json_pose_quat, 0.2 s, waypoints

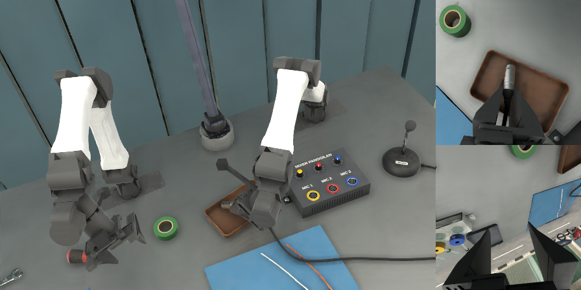R 337 -349 125, 42 29 -86, -3 95 31, 75. L 276 -69 30, -31 -35 -89, -44 88 -19, 17. Camera 994 -295 1035, -67 20 -71, 40 91 -12
{"right": {"position": [0.337, -0.349, 0.125], "rotation": [0.213, 0.021, 0.964, 0.157], "gripper": 0.075}, "left": {"position": [0.276, -0.069, 0.030], "rotation": [0.193, 0.204, -0.949, 0.141], "gripper": 0.017}}

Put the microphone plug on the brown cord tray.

{"left": {"position": [0.278, -0.071, 0.029], "rotation": [0.191, 0.203, -0.949, 0.145], "gripper": 0.007}}
